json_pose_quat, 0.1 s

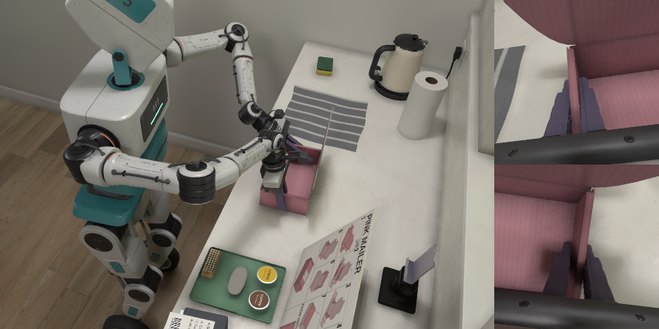R 545 -26 25, 25 -1 -97, -7 -100 -1, 17. L 597 193 27, 84 -5 -55, -6 -100 0, 9. Base. Camera 586 -985 1179, -12 68 -72, 98 21 4
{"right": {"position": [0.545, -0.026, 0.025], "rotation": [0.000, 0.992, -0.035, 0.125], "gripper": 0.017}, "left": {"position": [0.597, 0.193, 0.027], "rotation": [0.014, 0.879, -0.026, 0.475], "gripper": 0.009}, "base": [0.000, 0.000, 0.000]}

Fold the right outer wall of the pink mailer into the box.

{"right": {"position": [0.558, -0.031, 0.022], "rotation": [0.010, 0.979, -0.038, 0.201], "gripper": 0.012}, "left": {"position": [0.597, 0.192, 0.024], "rotation": [0.017, 0.877, -0.032, 0.479], "gripper": 0.002}}
